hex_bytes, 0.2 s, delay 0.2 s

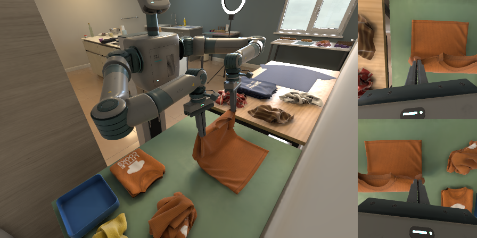R 89 489 581, 13 98 -12, -81 3 -59, 4. L 287 489 786, 12 99 -12, -56 -3 -83, 4. Base. Camera 699, -2 57 82, 100 4 0

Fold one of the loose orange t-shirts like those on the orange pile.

6F58308CD7F07BA80DFF96F37D18CA80A7BB806FF8800800800
